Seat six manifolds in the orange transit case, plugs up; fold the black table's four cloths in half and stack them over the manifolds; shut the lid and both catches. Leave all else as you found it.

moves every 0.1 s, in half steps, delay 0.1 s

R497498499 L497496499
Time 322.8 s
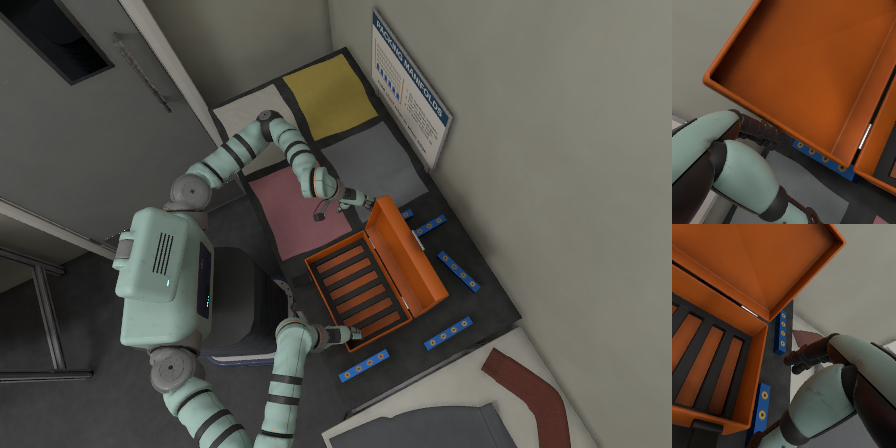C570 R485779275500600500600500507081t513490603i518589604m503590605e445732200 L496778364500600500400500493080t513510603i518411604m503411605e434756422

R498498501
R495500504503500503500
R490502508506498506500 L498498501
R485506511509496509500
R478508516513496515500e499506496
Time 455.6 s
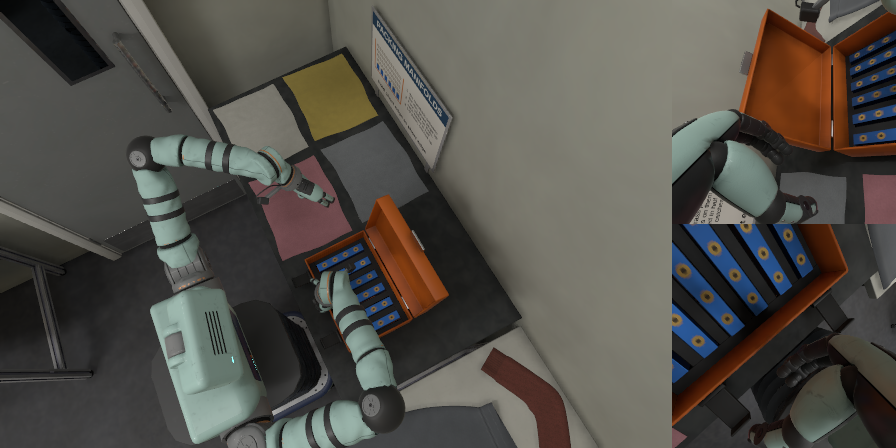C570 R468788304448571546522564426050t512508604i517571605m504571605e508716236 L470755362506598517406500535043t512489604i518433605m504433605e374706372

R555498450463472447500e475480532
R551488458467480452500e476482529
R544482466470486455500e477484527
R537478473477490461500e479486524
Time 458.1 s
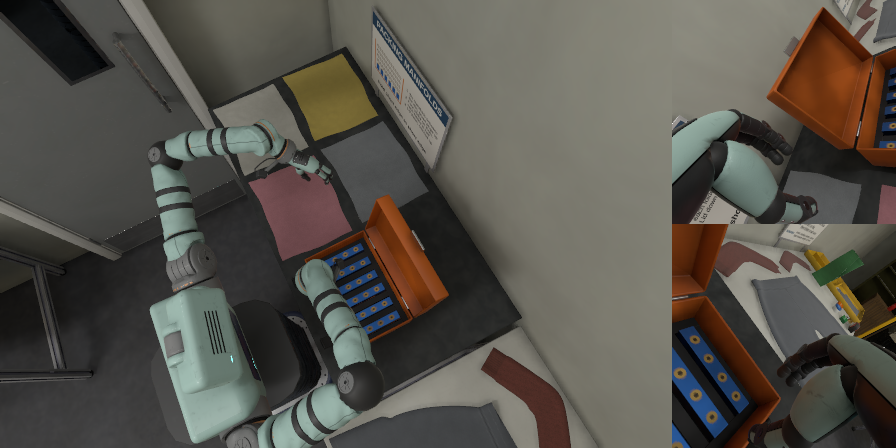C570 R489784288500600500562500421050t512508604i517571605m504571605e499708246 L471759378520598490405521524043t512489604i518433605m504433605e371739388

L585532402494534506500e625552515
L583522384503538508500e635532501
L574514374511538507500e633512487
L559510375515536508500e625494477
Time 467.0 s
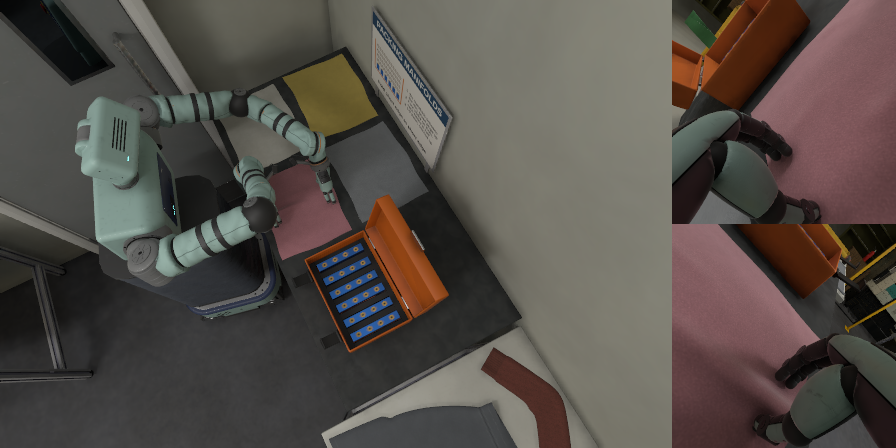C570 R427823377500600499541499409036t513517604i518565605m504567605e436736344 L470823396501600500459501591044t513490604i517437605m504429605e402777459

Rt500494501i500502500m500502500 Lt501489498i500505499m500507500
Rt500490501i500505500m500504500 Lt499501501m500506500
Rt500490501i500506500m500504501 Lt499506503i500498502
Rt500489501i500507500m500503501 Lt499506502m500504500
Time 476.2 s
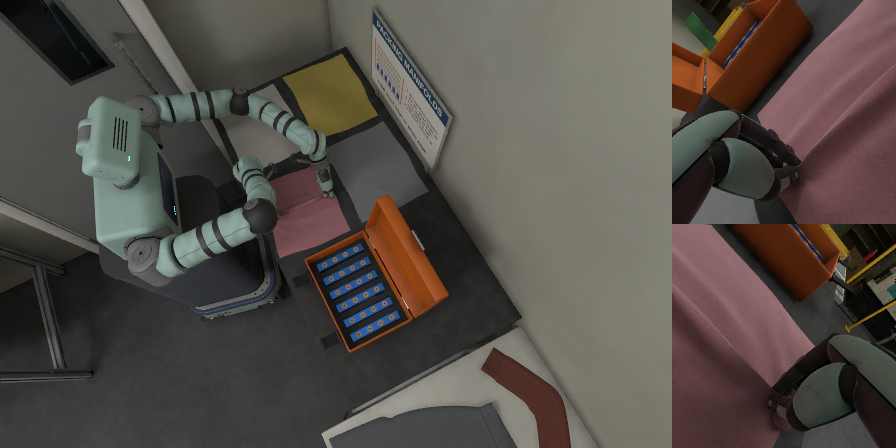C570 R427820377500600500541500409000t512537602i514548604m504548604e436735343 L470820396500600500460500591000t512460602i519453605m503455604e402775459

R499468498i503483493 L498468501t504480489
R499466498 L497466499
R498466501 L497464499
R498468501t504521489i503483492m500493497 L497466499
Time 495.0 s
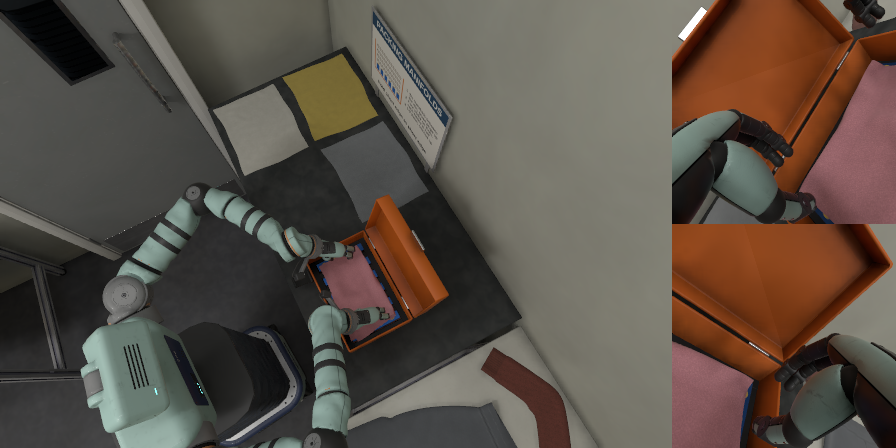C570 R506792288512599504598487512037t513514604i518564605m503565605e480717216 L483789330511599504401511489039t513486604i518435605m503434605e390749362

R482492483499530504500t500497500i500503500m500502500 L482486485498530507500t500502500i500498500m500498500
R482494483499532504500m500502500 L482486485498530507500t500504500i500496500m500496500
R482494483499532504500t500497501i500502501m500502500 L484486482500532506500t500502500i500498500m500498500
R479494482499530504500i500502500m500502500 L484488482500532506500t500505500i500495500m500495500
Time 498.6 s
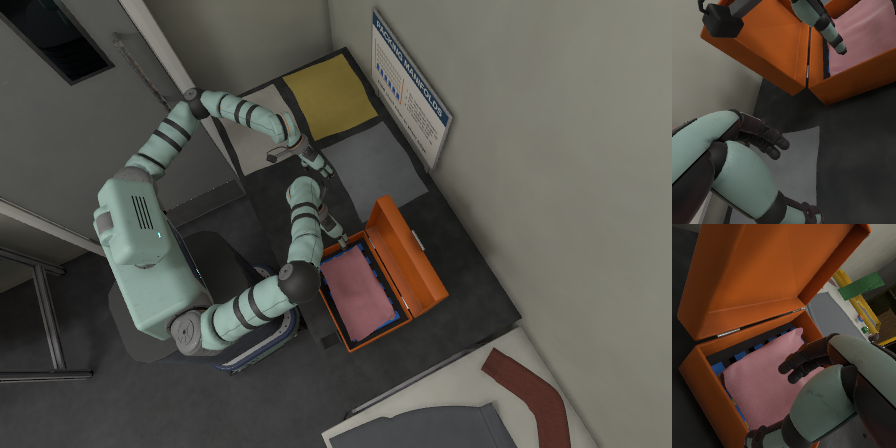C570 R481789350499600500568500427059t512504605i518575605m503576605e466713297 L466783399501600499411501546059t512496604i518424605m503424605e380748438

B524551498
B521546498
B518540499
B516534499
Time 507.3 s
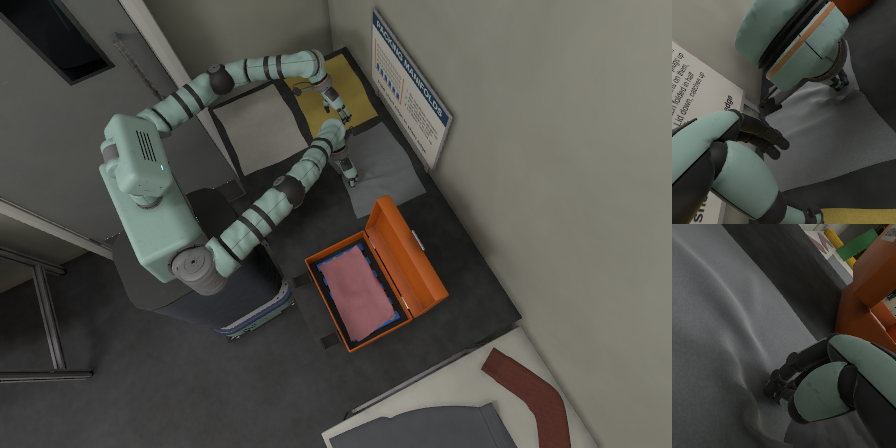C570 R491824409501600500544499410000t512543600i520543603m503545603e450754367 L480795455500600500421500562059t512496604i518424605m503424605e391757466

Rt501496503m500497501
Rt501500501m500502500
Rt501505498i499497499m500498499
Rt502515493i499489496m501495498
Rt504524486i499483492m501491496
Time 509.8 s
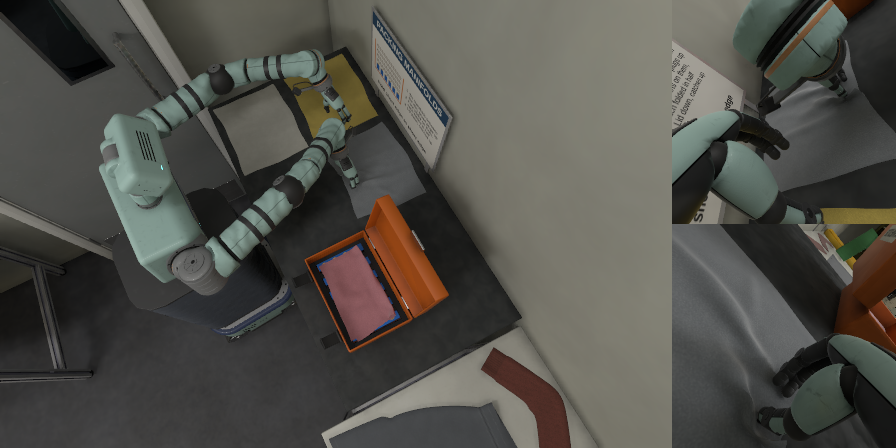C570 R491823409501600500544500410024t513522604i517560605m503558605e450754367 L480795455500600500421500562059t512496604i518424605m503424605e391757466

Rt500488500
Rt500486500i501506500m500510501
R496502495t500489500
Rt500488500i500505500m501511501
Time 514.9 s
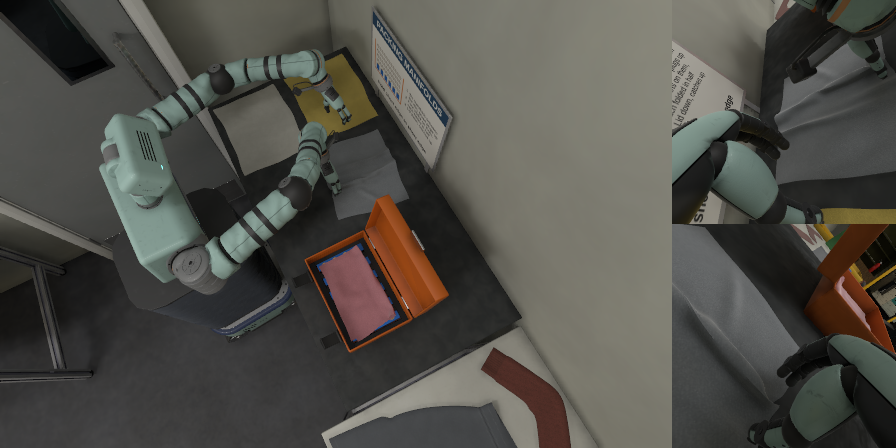C570 R477819403500600499541499409053t513507605i518573605m504573605e456741360 L480795455500600500421500562059t512496604i518424605m503424605e391757466

R510484511502506499500
R506488506
R503492501
R499496498500500500500
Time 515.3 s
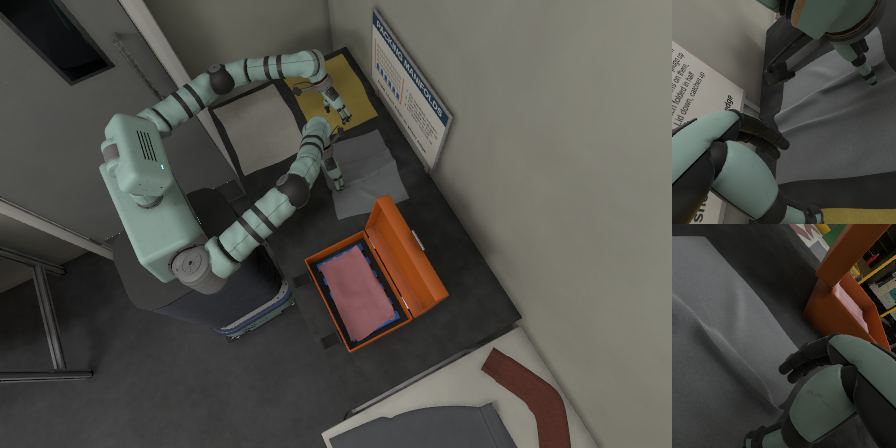C570 R479816406500600500537500407060t513503605i518575605m504575605e455741362 L480795455500600500421500562059t512496604i518424605m503424605e391757466

hold
hold
R499502498
R500506500t500499500i500501500m500501500
R498512501499500498500
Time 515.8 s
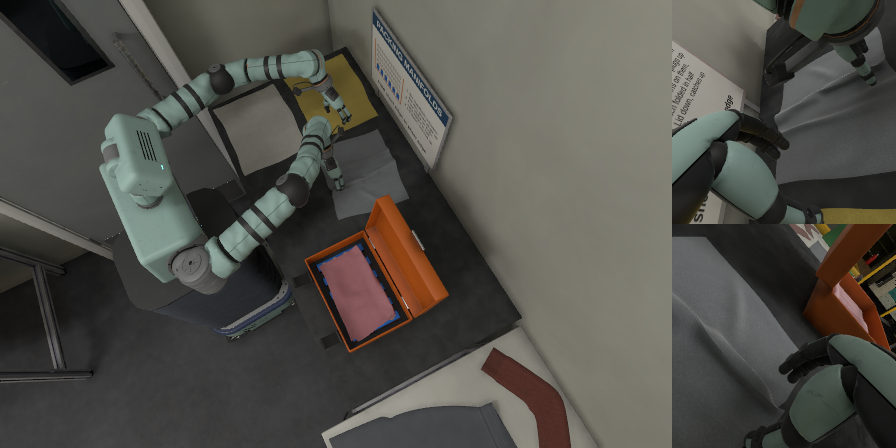C570 R479816406500600500537500407060t513503605i518575605m504575605e454741362 L480795455500600500421500562059t512496604i518424605m503424605e391757466

R496518501497500499500t500499500i500502500m500502500
R497518503t500499500
R497516503
R497512499
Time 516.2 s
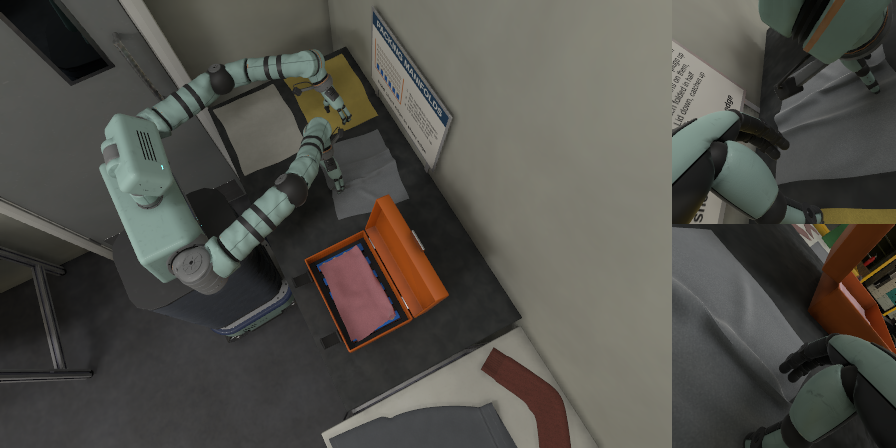C570 R479820407500600499537499407063t513502605i518577605m504577605e453745364 L480795455500600500421500562059t512496604i518424605m503424605e391757466

R499508496
R499504496
R499504496
R499504498
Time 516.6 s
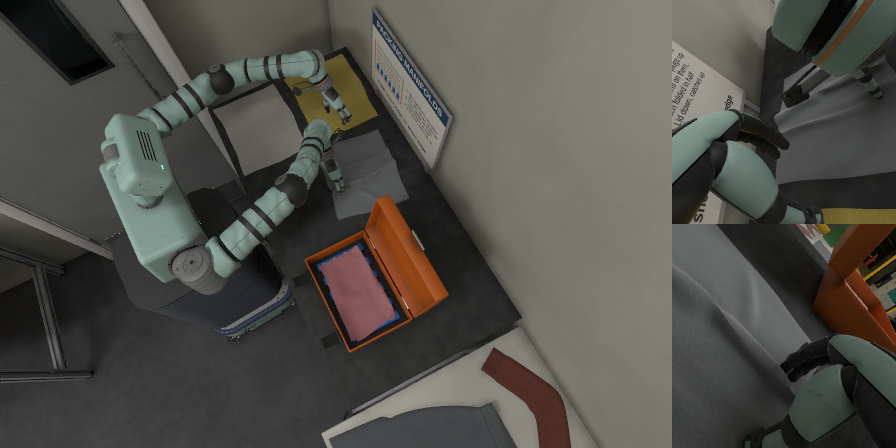C570 R479823407500600499537499407064t513501605i518577605m504577605e452747365 L480795455500600500421500562059t512496604i518424605m503424605e391757466

hold
hold
hold
Ri500499500
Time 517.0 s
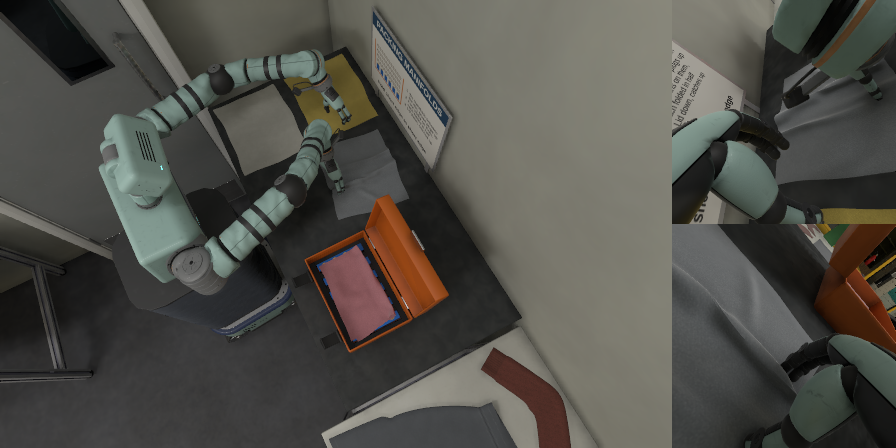C570 R479823407500600499537499407064t512501605i518577605m503578605e452748365 L480795455500600500421500562059t512496604i518424605m503424605e391757466

Rt501507500i500495500m500497500
Rt501514500i500490500m500495500
Rt501519499i500488500m500493500
Rt501520499i500490500m500491500
R498504494t501516499m500493500
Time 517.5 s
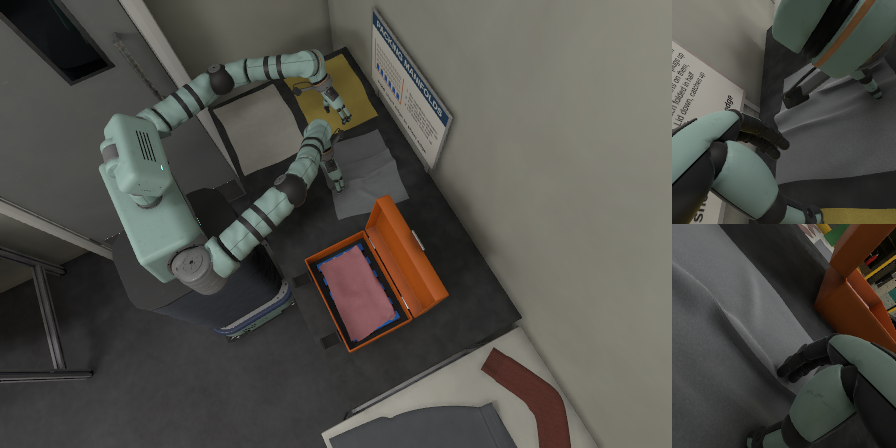C570 R479823408500600499537499407054t512505605i518569605m503575605e452748365 L480795455500600500421500562059t512496604i518424605m503424605e391757466

Rt501511499m500494500
Rt501506500i500499500m500498500
Rt500499500i500504500m500501500
Rt500495500i500508500m500503500
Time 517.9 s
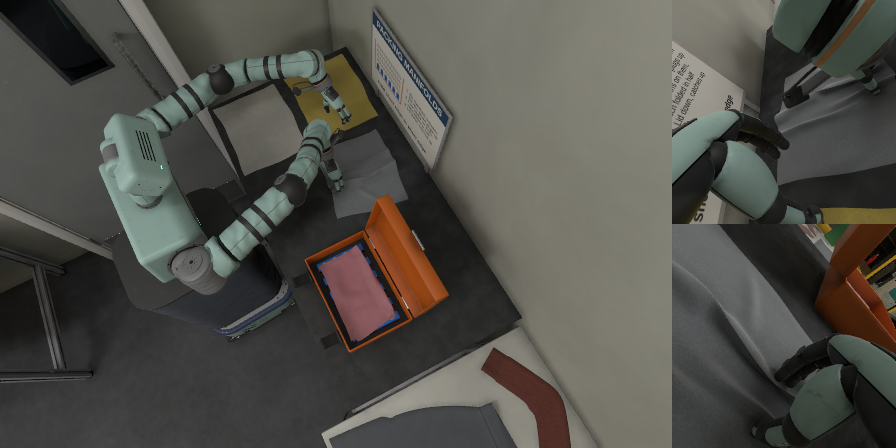C570 R479823408501600500537499407042t513512604i518564605m503569605e452748365 L480795455500600500421500562059t512496604i518424605m503424605e391757466

Rt500494500i500508500
Rt500493500i500508500m500504501
Rt500493500i500506500
Rt500492500m500504501
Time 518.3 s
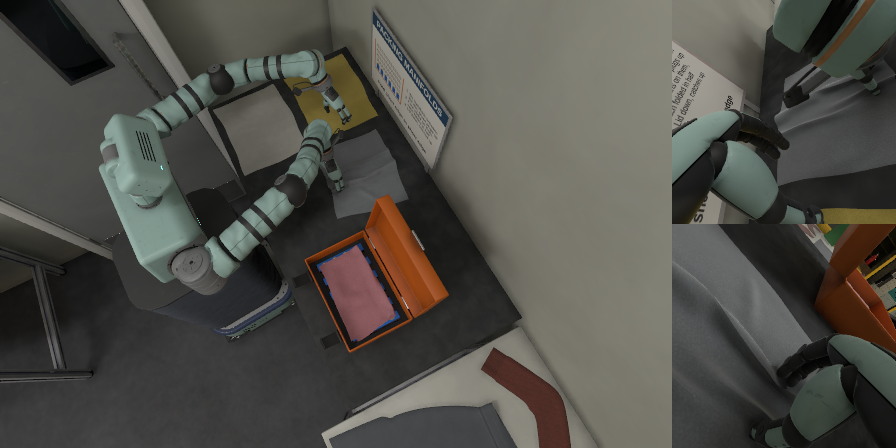C570 R479823407501600499537499407048t512511604i518571605m503570605e452748365 L480795455500600500421500562059t512496604i518424605m503424605e391757466

Ri500501500
Rt501491500i500498500m500505501
Rt501493500i500496500m500503501
Rt501493500
Rt500497500m500500501
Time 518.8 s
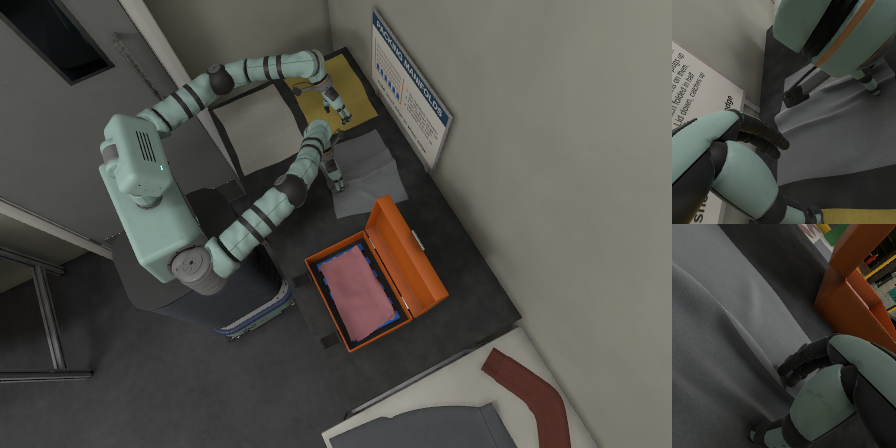C570 R479823407501600499537499407049t513509604i518572605m503570605e452748365 L480795455500600500421500562059t512496604i518424605m503424605e391757466

Rt500503500i500498500m500499500
Rt501512499i500493500m500496500
Rt501519497i500489499m500494499
Rt502522496i500488498m500492498
Rt501520496i500489498m500490498
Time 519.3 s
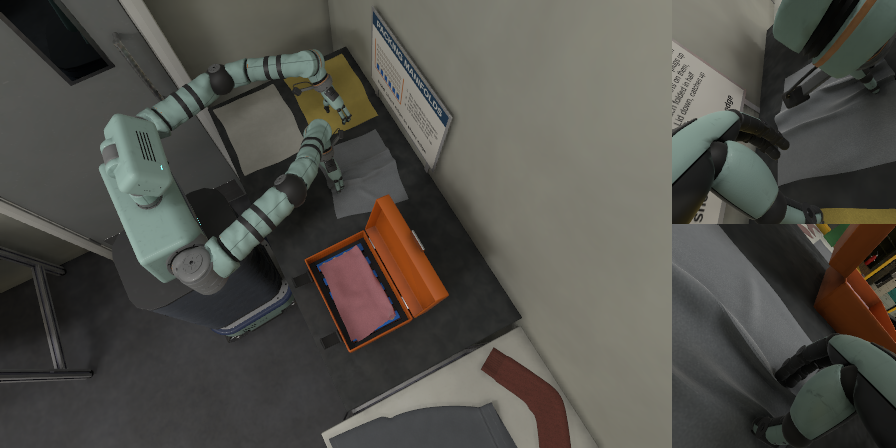C570 R479823407501600499537499407036t513518604i518564605m503568605e452748365 L480795455500600500421500562059t512496604i518424605m503424605e391757466

R499502496t500508499i500493499m500492500
R497502499500500500500t500500501m500497501
Rt499491502i500499500m500501501
Rt499485503i500503501m500504501
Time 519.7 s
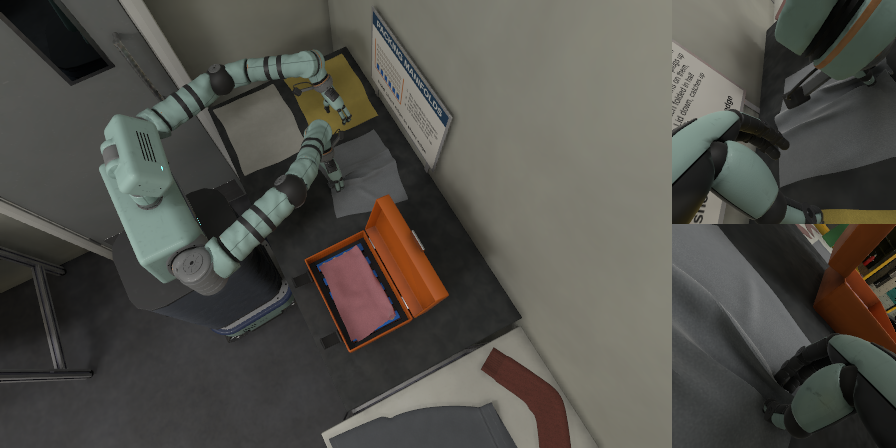C570 R479823407501600498537498407018t514530602i518560604m503561604e452748365 L480795455500600500421500562059t512496604i518424605m503424605e391757466

Rt499484502i500505501m500504501
Rt499485502i500505501m500504501
Rt500486502i500505501m500504501
Rt500486501i500506501m500504501
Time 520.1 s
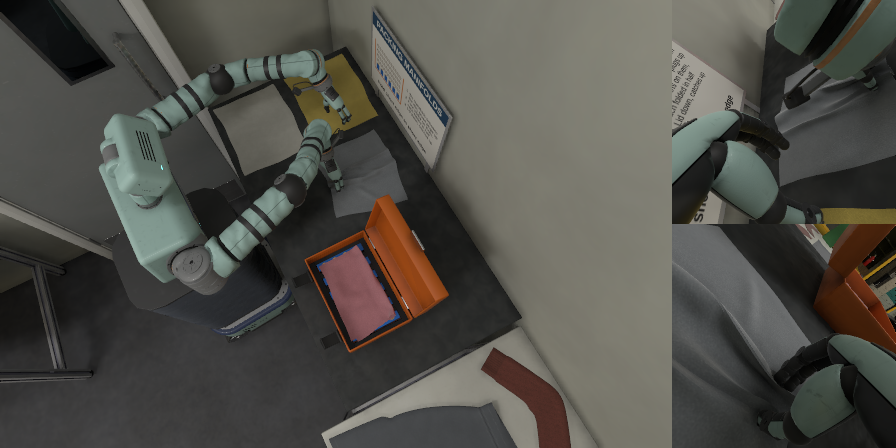C570 R479823407501600499537498407031t513520604i518563605m503563605e452748365 L480795455500600500421500562059t512496604i518424605m503424605e391757466

Rt500486501m500504501
Rt500486501
Ri500504500
Rt500491501i500501500m500501501
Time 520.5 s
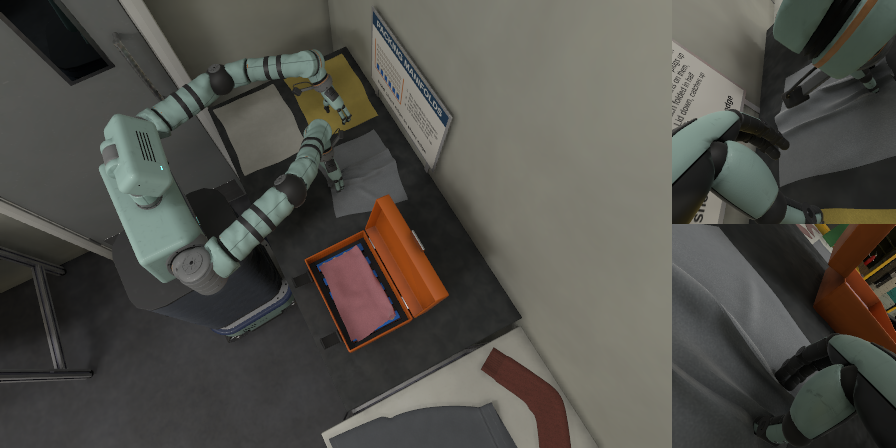C570 R479823407501600499537499407039t513515604i518566606m503566605e452748365 L480795455500600500421500562059t512496604i518424605m503424605e391757466

Rt500501500i500496499m500499500
Rt501510499i500491499m500497500
Rt501517497i500487498m500494499
Rt502525493i500484497m500490498
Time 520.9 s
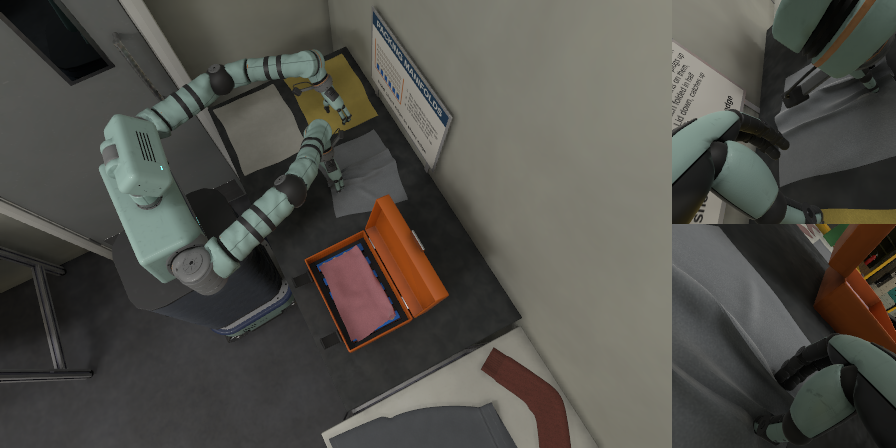C570 R479823407501600499537499407035t513516605i518561605m503566605e452748365 L480795455500600500421500562059t512496604i518424605m503424605e391757466

Rt502524493i500487497m500489498
Rt501514496m500489498
Rt500500501i500499500m500492499
Rt499496502i500500501
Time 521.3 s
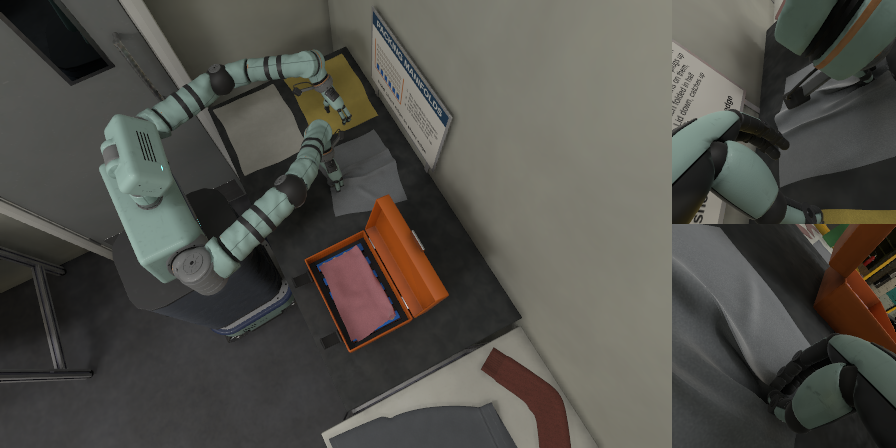C570 R479824407501600499537498407003t514538600i518549603m503559604e452748365 L480795454500600500421500562059t512496604i518424605m503424605e391757466

Rt499491503i500504501m500498500
Rt499486504i500508502m500500501
Rt499486503i500509502
Rt499489502i500508501m500500501
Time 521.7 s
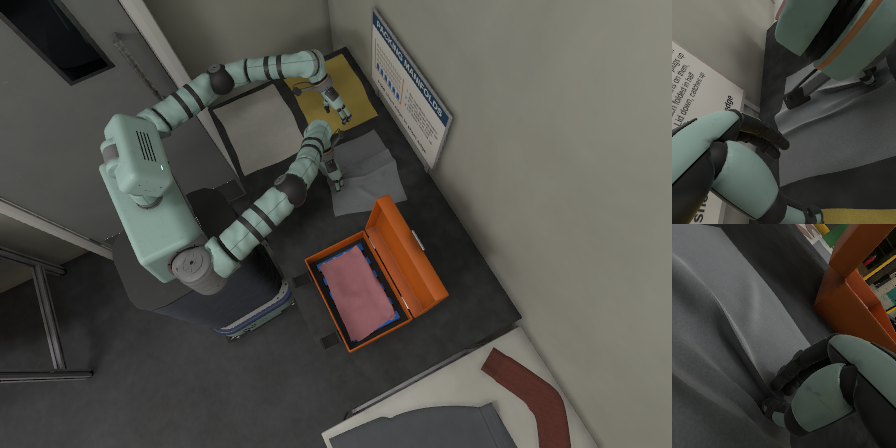C570 R479823407501600498537498407014t513529603i518553604m503559604e452748365 L480795455500600500421500562059t512496604i518424605m503424605e391757466

Rt499489502i500507501m500499501
Rt499490502i500506501
Rt499489502
Rt499489501i500503501
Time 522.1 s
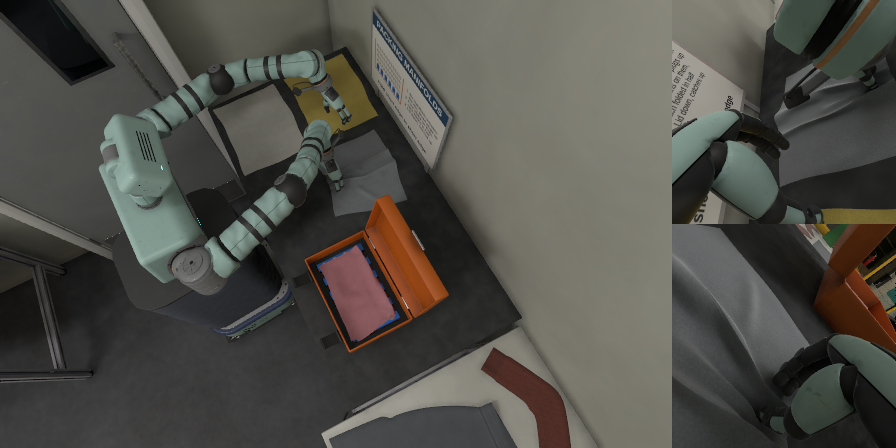C570 R479823407501600499537498407022t513524604i518559605m503558605e452748365 L480795455500600500421500562059t512496604i518424605m503424605e391757466

Rt499489501m501500501
Rt500497501i500501500
Rt501509499i500494499m500497499
Rt502520495i500487497m500493498
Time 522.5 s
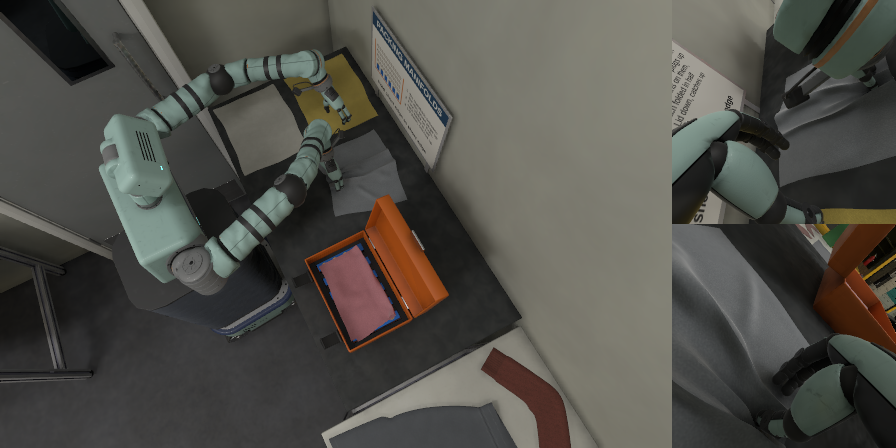C570 R479823407501600499537498407026t513521604i518560605m504559605e452748365 L480795455500600500421500562059t512496604i518424605m503424605e391757466

Rt503528489i499482494m500490496
Rt503528489i499485495m500491497
Rt501514494i500492497
Rt501508497i500495499m500497500
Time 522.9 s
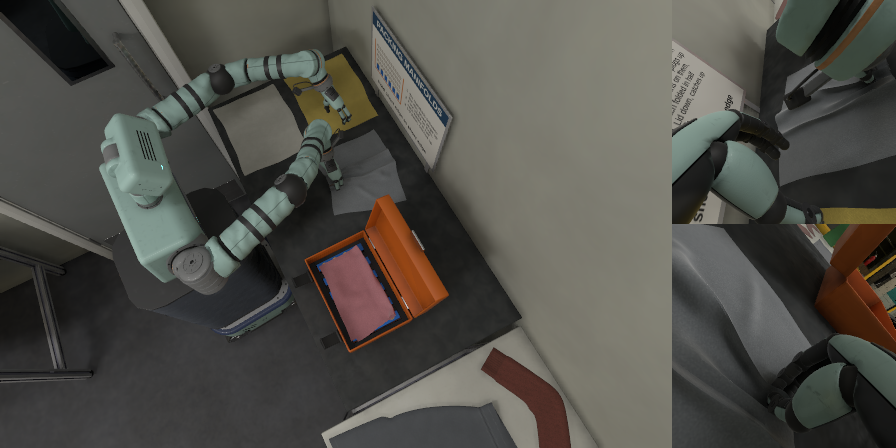C570 R479824407501600499537499407000t514537600i517548603m504550602e452748365 L480795455500600500421500562059t512496604i518424605m503424605e391757466

Rt501509496i500494498m500497500
Rt500507498i500495499
Rt501511496i500492498m500496500
Rt501510496m500496499
Rt501516492i499488495m500493498
Rt501516493
Rt502519490i499487494m501493497
Ri500486494
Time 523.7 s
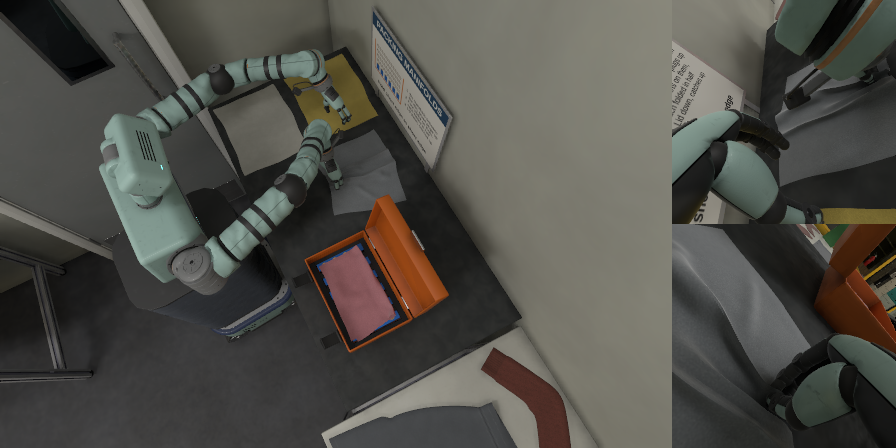C570 R479824407501600499537498407000t514537601i517548604m503549604e452748365 L480795455500600500421500562059t512496604i518424605m503424605e391757466

Rt502519490m501493497
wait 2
Rt501520490i498485494m500493497
hold
Rm500493497
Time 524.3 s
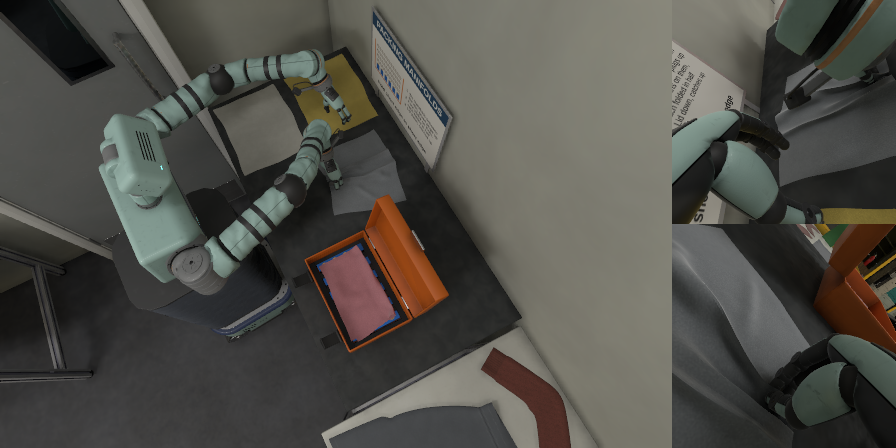C570 R479824407501600499537498407000t515537602i518548604m504548604e452748365 L480795455500600500421500562059t512496604i518424605m503424605e391757466

Ri501484493m500493497
Rt503521489
Rm501493497
hold
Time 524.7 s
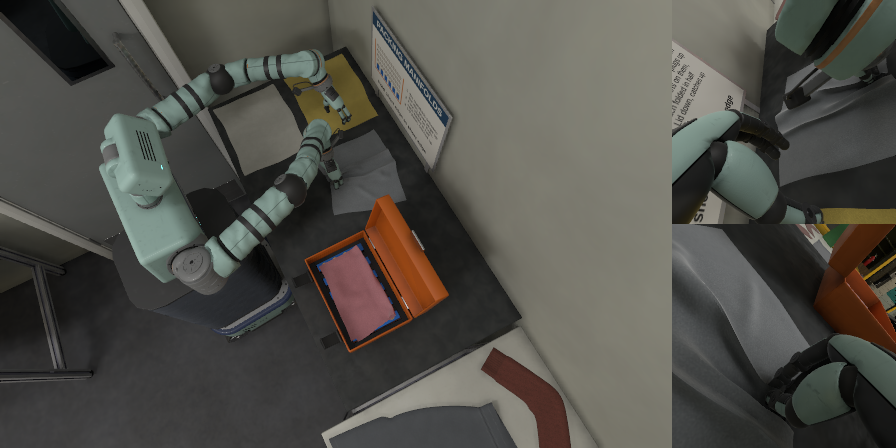C570 R479823407501600499537498407000t516538602i521548604m503544603e452748365 L480795455500600500421500562059t512496604i518424605m503424605e391757466

hold
Rt499521489
hold
R501500497
R501498496m500498499
R499494496500498500500i494484493
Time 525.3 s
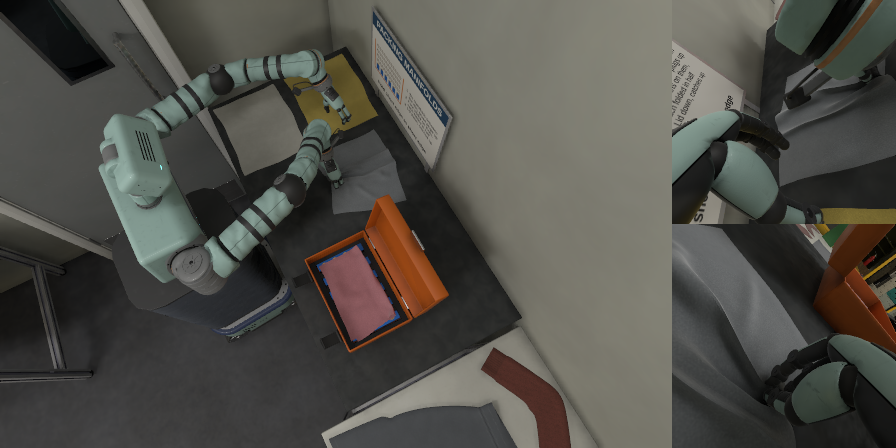C570 R479823407501600499537498407000t518538602i522548604m504542601e452748365 L480795455500600500421500562059t512496604i518424605m503424605e391757466

R498490494502496499500
R493486492m500498500
R489484491503496501500t500521488i496483492
R482486489i496482492e511494488
